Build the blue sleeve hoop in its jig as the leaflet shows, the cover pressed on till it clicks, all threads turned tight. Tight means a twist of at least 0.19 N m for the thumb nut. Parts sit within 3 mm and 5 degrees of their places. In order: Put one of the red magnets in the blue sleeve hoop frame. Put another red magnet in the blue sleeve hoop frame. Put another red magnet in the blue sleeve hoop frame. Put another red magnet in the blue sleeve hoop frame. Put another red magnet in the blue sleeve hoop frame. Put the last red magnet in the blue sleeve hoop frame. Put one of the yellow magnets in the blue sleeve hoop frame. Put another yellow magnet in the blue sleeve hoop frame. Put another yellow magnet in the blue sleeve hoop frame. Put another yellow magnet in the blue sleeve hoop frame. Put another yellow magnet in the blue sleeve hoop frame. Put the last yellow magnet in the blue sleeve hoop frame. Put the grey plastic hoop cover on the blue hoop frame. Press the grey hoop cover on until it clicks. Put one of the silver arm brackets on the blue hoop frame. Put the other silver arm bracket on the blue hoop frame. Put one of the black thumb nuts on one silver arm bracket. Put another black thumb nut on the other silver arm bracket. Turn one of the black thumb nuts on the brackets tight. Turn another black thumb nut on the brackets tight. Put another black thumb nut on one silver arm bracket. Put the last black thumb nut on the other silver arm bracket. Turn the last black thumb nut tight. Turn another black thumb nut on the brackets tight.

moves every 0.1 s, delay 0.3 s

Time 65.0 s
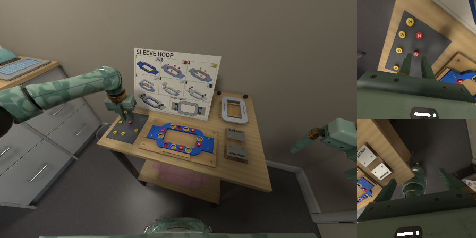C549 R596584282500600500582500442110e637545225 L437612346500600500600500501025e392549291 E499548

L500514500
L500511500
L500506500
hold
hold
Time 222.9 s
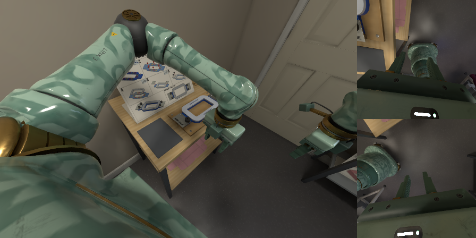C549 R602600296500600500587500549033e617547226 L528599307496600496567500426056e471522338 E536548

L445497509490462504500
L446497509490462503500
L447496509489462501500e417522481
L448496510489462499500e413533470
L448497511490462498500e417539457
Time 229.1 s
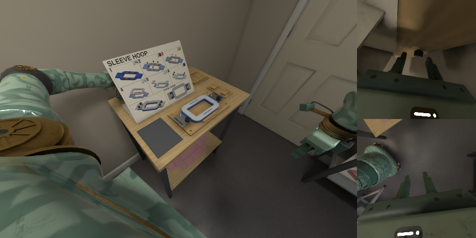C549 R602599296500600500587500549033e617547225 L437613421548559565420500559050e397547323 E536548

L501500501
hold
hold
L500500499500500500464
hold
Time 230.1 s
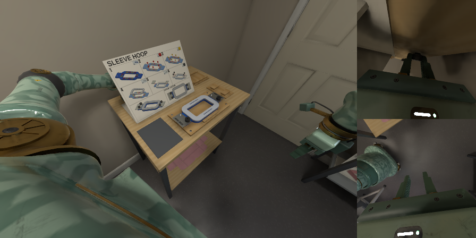C549 R602599296500600500587500549033e617547225 L439616424548559565420500559024e400551325 E536548

L494483495
L489471491
L484463485
L475469477
L467480470
L463490467
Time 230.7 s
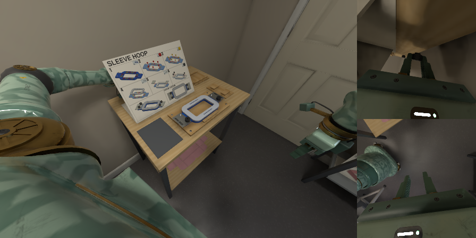C549 R602599296500600500587500549033e617547225 L436608421548559565419500559024e396547322 E536548

L461497465
L460499464e478496465
L461499465e479505460
L462499464e481512457
L466498462e484514457
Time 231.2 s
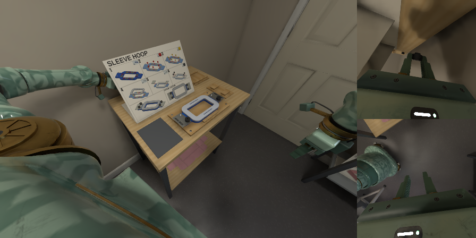C549 R602599296500600500587500549033e617547225 L418601405548559565419500559024e382539306 E536548

L480493462e487507456
L496488464e491497464
L504488474e495491476
L506491484e497492485
L505495494
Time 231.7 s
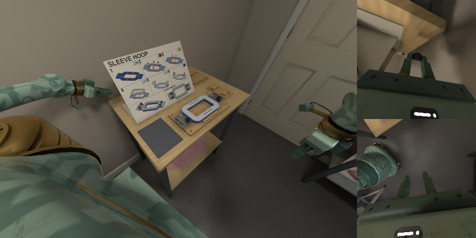C549 R602600296500600500587500549033e617548226 L403599386548558565419500559024e373544284 E536548

L502498498
hold
L500499500
R500499499 L500498499
R496495494 L502493497
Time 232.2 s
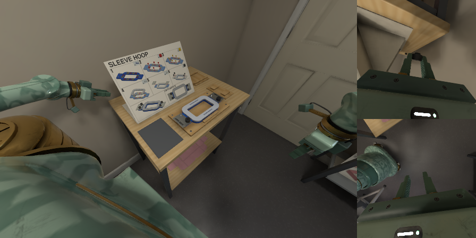C549 R602600296500600500587500549033e617548226 L405597380548559565420500559024e371542276 E536548

R490492488 L506487492
R482494478 L518488480
R477497470 L529491468
R481499474 L535495461
R488499483 L537498458
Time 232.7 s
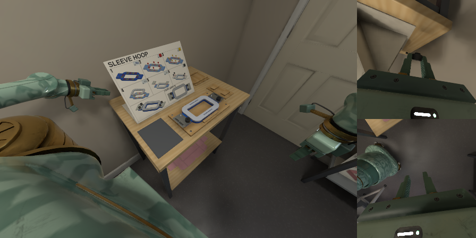C549 R599598293500600500587500549033e618547224 L406593377548559565419500559024e371539275 E536548

R494500492 L538500458499502500500
L538501459497506501500
L535502462492518507500e505484500
L530504466488531513500e502498508
R499499500 L521505473486540519500
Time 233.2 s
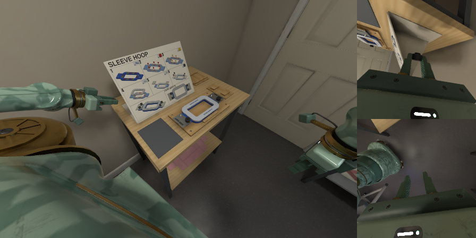C549 R592598284500600500587500549033e620548217 L425592357548560564420499560024e372523266 E536548

L514504479488544522500
L510503482491545524500
L508503484495544525500e509500544
L506502486499543525500e510504541
L505501489503542525500e511506538
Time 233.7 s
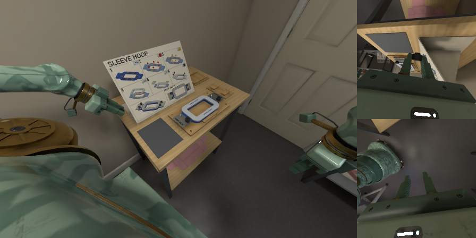C549 R592597283500600500587500549033e620548217 L438593342551584517471499596024e375517275 E536548

L505501491507540523500e510508532
L504501494509536519500
L503500496507526513500
L502499497505516508500
hold
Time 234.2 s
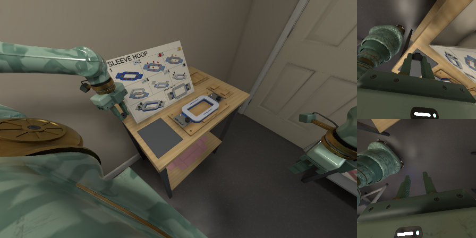C549 R592597283500600500587500549033e620548217 L441594335511599495546499589024e380518295 E536548

L500500499501502501500
hold
hold
hold
B501498503
B502495508
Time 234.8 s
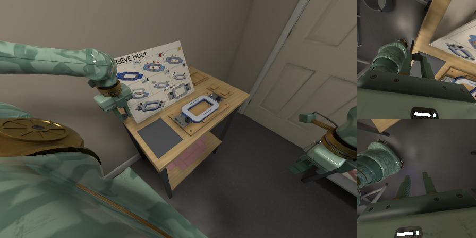C549 R592597283500600500587500549033e620548217 L442594335500600500564500577024e381520300 E536548

B503491515
B505487521
B506483527
B508479533
B509476539
B511473545
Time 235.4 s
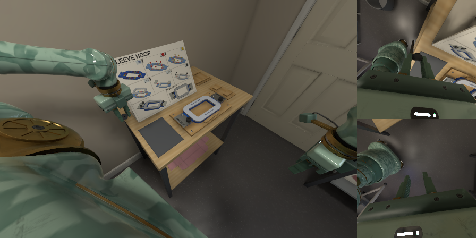C549 R592597283500600500587500549033e620548217 L442594335500600500563500577024e382520300 E536548

B512470550
B514467555
B515464559
B517461564
B517458568
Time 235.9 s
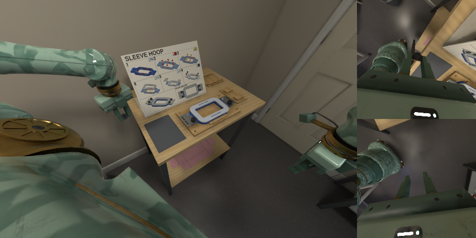C549 R592597283500600500587500549033e620548217 L442594335500600500563500577024e382520300 E536548

B518456572
B520454576
B521453578
B521451581
B522450583
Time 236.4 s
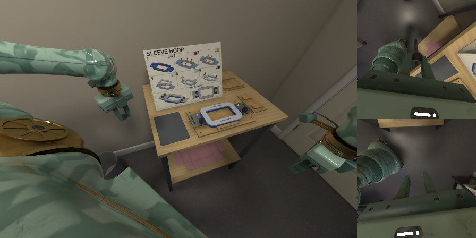C549 R592597283500600500587500549033e620548217 L442594335500600500563500577024e382520300 E536548

B523449585
B523448587
B523447588
B523448587
B524448587
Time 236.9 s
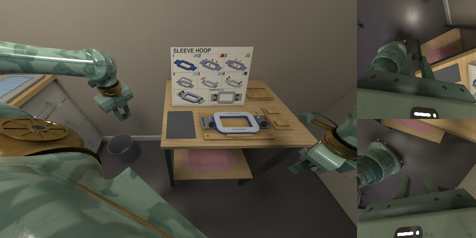C549 R592597283500600500587500549033e620548218 L442594335500600500563500577024e382520300 E536548

B524448586
B523448586
B522449584
B522450583
B521451581
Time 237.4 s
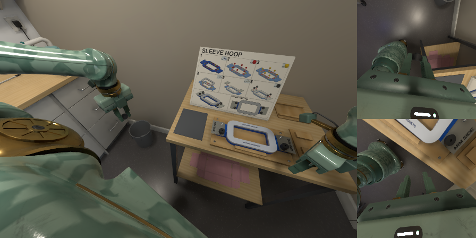C549 R592597283500600500587500549033e620548217 L442594335500600500563500577024e382520300 E536548

B520453578
B519455575
B519457571
B518459567
B516462562
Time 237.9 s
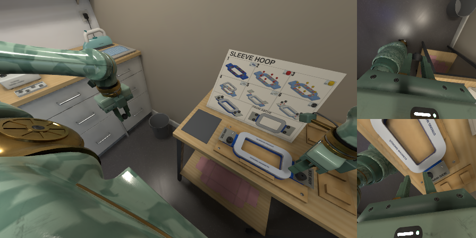C549 R592597283500600500587500549033e620548217 L442594335500600500563500577024e381520300 E536548

B514465559
B513467554
B512470548
B511474543
B509477538
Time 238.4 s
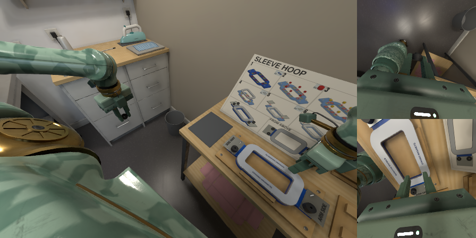C549 R592597283500600500587500549033e620548218 L442594335500600500563500577024e381520300 E536548

B507480532
B506484526
B505488519
B503492513
B502496507
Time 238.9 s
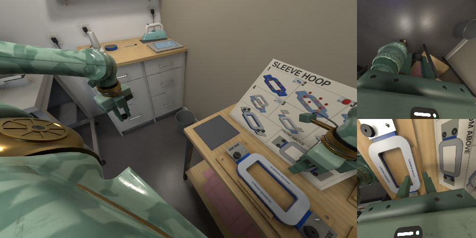C549 R592597283500600500587500549033e620548217 L442594335500600500563500577024e381520300 E536548

hold
hold
hold
hold
E498500
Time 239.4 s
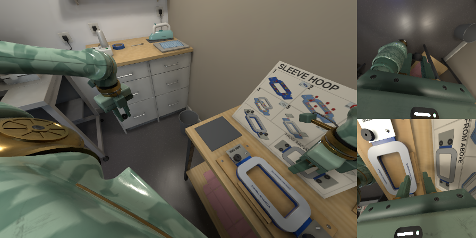C549 R592597283500600500587500549033e620548218 L442594335500600500563500577024e381520300 E536548

E483500
E456500
E422500
E390500
E367500
E357500
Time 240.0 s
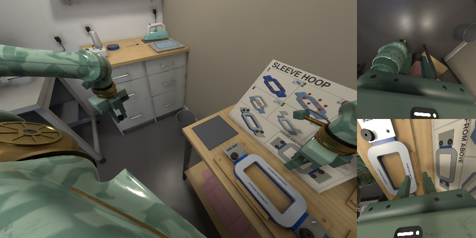C549 R588597289500600500584500554033e621548225 L436594331500600500559500581024e377520293 E533548

E360500
E377500
E407500
E443500
hold
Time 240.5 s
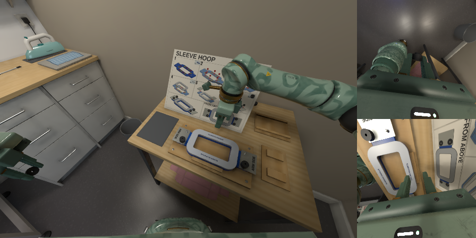C549 R533597332500600500533500594033e598548301 L387594271500600500496500600024e365520205 E495548

hold
hold
hold
hold
hold
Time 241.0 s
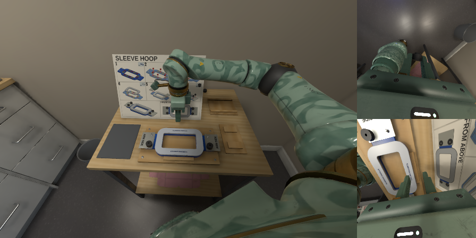C549 R499597338500600500500500600033e570548330 L380594233500600500464500593024e380520163 E476548

R507500502500502501507 L506500506501501498500
R516500506500505502500 L513500514501503496500
R529500511500509504500 L524501525502505493500
R540500516500513506500 L534501535503507491500
R547499519501515507500 L539501541504508489500
R549499520502515507500 L540501542504508489500
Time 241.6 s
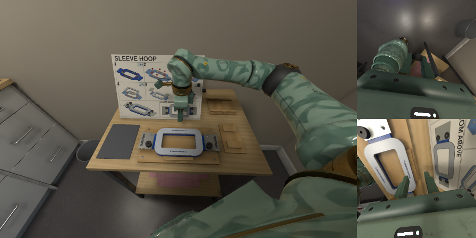C549 R503597340498600500505500600040e573548329 L384595237504600501467500594024e379522165 E476548

R549500520502515507500 L540501542503509488500
R548500520502516506500 L539501542503509488500e493553553
R547500522502516506500 L540501542503509488500
R543500526503516507500 L540501541502508488500
R532501535503517507500 L541501541501508488500
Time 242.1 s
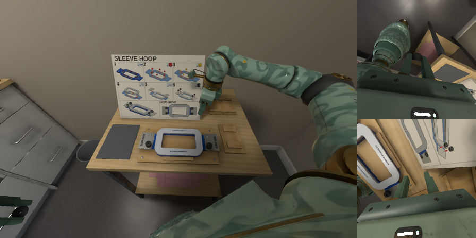C549 R525597348487599504529500596040e598550318 L402596256522597504480500598024e369548185 E476548

R518502545504517506500 L540500542501508488500
R505504552504516506500 L539501542502509488500
R497504555505516506500 L540501541501509487500e521524549
R495503556505516505500 L540500540501508488500e525522548
R494503557506516505500e472507521 L539500540500508488500e528518547
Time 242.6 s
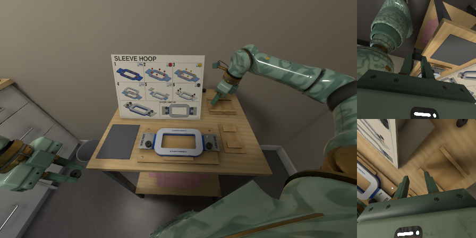C549 R545598368477596516559500581040e610549308 L425596280545589501497501600024e371566214 E476548

R494503557506516505500 L539500540500508488500e531514545
R495504556506516504500 L539500540499508488500e534510544
R495506555506515504500 L538500540499507488500e537506543
R495510550506514503500 L538500540499507488500e540503542
R496517532505509502500 L538500539499507488500e544498541
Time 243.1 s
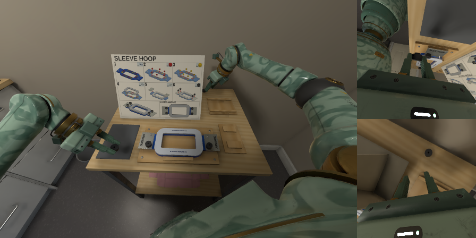C549 R543600397475592531579501561040e597553318 L446597302564577491513501599024e385576240 E476548

R497523513503504500500 L535502537498507489500e545493538
R498519503 L526511527499505492500
R498511500 L514520515500503495500
R498503499 L504518506
L500511501
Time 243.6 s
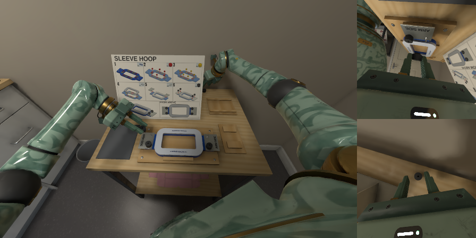C549 R542609415478588541588500547040e581558325 L465598322576561477528501596024e407575263 E476548

hold
L499501500
hold
hold
hold
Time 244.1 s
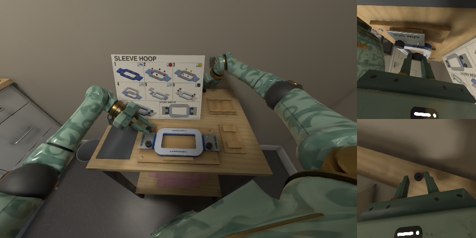C549 R542611415478588542588500547040e580559325 L468604325577559477529500596024e414576266 E476548

hold
R503503498 L501503499
R504507498 L502506498
R503512500 L503506497
R500513503 L502505498
R498511504 L501504498
R498507503 L502504498
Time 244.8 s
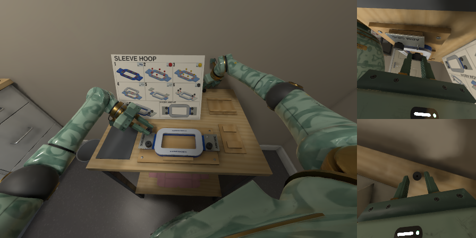C549 R543613414478588542588500547040e581560324 L468606324577559477529500596024e414577266 E476548

R499504502 L501504499
L500504500
R500500500
hold
hold
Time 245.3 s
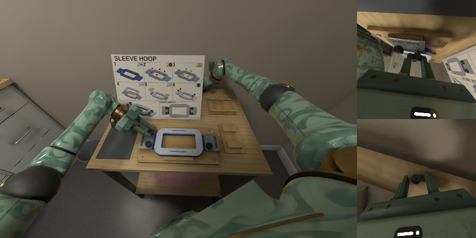C549 R542618416478588541588500547040e577562325 L469608324577559477529500596024e415579266 E476548

R500499499500500501474
hold
hold
hold
hold
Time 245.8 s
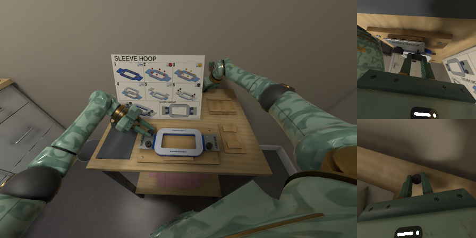C549 R542618416478588542588500547022e577562325 L469609324577559477529500596024e415579266 E476548

hold
hold
hold
R499500500
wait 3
R500491499 L500500500500500500510
R500481499 L500500500500500501509
R501466498 L500500499501500503500
R502457493 L500500499502500506500
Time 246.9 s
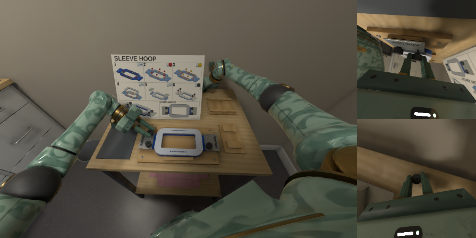C549 R542618416478588542588500547022e577562325 L469609324577559477529500596024e415579266 E476548

R504464476500498499500 L500501499504499511500
R506479458500496499500 L500501499505499516500
R508492447499494500500 L500501499506500518500
R508498443499494501500 L500501500506500519500
R507501444499494501500 L499502500505500519500
